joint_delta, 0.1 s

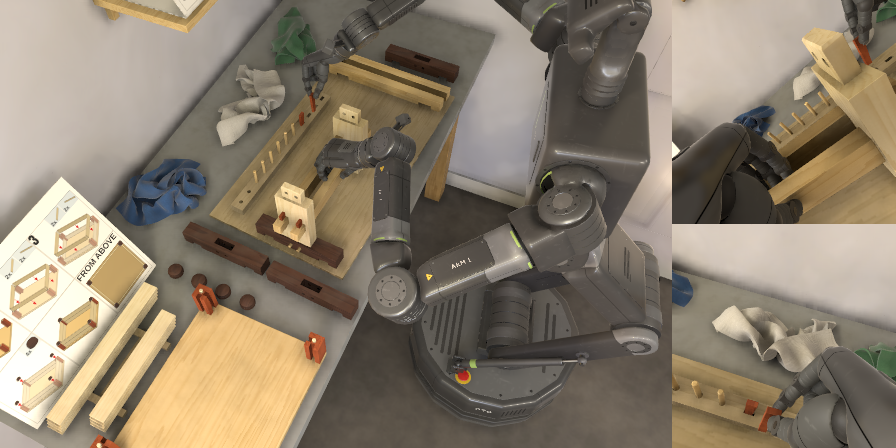R joints 105 42 -121 87 71 -40 87, 618 -217 123, 6 36 -93, 94 -34 -8, 0, tips 15 39 125, 17 56 126, 7 44 63, -10 42 56, -22 41 51. L joints 63 28 -69 116 25 -83 60, 492 29 135, 20 -3 -98, -94 26 -20, 15, tips 15 -31 124, 21 -61 125, 4 -62 125, -12 -62 121, -27 -57 108. Torso joints 289. Base. Camera 245 868 1223, 16 -53 -83, -97 -25 -3

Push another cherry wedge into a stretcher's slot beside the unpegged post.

R545507530549630408461501t502512496i502488496m500500500r500502499l500501499 L499499499499498500501485t502477492i499513495m500506498r500504499l500500500 B500500500
